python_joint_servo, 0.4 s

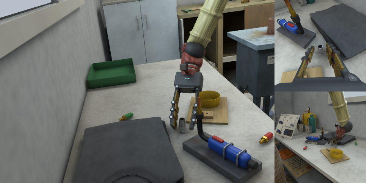R joints 32 32 52 69 82 47 37, 676 -167 816, 57 49 -66, 65 -76 0, 46. Torso joints 250. Camera 1091 444 1264, -37 -84 -40, -89 45 -12
arm.servo_j([0.559, 0.559, 0.910, 1.201, 1.437, 0.813, 0.637])
arm.gripper.move(0.046)
torso.move(0.250)

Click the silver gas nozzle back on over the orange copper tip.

arm.servo_j([0.560, 0.559, 0.911, 1.200, 1.438, 0.814, 0.634])
arm.gripper.move(0.006)
